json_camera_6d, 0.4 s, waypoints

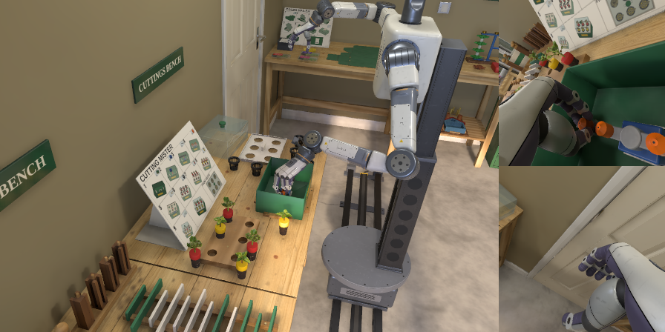R 253 -592 2018, -3 84 54, -97 -16 21, 65, tips 15 7 125, 21 87 125, 4 87 125, -12 88 122, -27 88 109. L 127 97 1514, -7 93 37, 90 -10 43, 8, tips 14 -35 123, 24 -56 125, 5 -60 124, -10 -43 56, -22 -42 51. Base. Camera 1771, 2 -84 -54
{"right": {"position": [0.253, -0.592, 2.018], "rotation": [-0.260, 0.517, -0.816, -0.965, -0.162, 0.206], "gripper": 0.065, "thumb": [0.015, 0.007, 0.125], "index": [0.021, 0.087, 0.125], "middle": [0.004, 0.087, 0.125], "ring": [-0.012, 0.088, 0.122], "little": [-0.027, 0.088, 0.109]}, "left": {"position": [0.127, 0.097, 1.514], "rotation": [-0.440, -0.358, 0.824, 0.895, -0.103, 0.433], "gripper": 0.008, "thumb": [0.014, -0.035, 0.123], "index": [0.024, -0.056, 0.125], "middle": [0.005, -0.060, 0.124], "ring": [-0.010, -0.043, 0.056], "little": [-0.022, -0.042, 0.051]}, "base": [0.000, 0.000, 0.000]}

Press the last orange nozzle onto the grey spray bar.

{"right": {"position": [0.250, -0.592, 2.016], "rotation": [-0.260, 0.518, -0.815, -0.965, -0.160, 0.206], "gripper": 0.065, "thumb": [0.015, 0.007, 0.125], "index": [0.021, 0.087, 0.125], "middle": [0.004, 0.088, 0.125], "ring": [-0.012, 0.088, 0.122], "little": [-0.028, 0.090, 0.109]}, "left": {"position": [0.129, 0.102, 1.516], "rotation": [-0.440, -0.353, 0.826, 0.897, -0.116, 0.428], "gripper": 0.000, "thumb": [0.017, -0.056, 0.116], "index": [0.021, -0.045, 0.121], "middle": [0.005, -0.049, 0.120], "ring": [-0.010, -0.043, 0.056], "little": [-0.021, -0.042, 0.051]}, "base": [0.000, 0.000, 0.000]}
